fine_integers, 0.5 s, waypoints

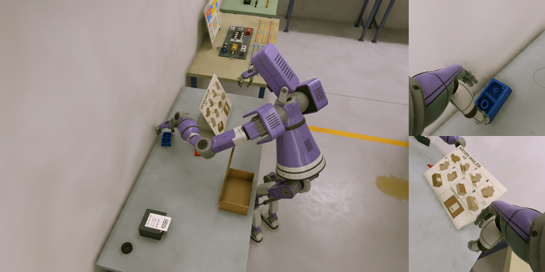R 600 -265 940, 12 13 -98, 41 89 17, 43, tips 15 18 124, 21 76 125, 4 76 125, -13 76 122. L 603 437 857, 3 9 -100, -88 -47 -7, 83, tips 14 2 124, 21 -96 125, 4 -96 125, -13 -96 122. Base. Camera -587 1132 2202, 54 -46 -71, -64 -77 2
60029,-26509,93989,6631,29744,2381,4265,1498,1820,12448,2058,7583,12519,399,7588,12530,-1280,7644,12163,60320,43672,85687,-26163,15716,339,8313,1449,210,12445,2121,-9600,12515,389,-9606,12500,-1256,-9608,12207,0,0,0

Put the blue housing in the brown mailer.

60045,-26517,93963,6631,29746,2397,4247,1490,1836,12449,2060,7567,12517,396,7643,12518,-1282,7687,12167,61643,42521,85797,-29050,10909,1566,8309,1456,199,12448,2120,-9619,12512,386,-9601,12482,-1255,-9595,12197,-2,2,0
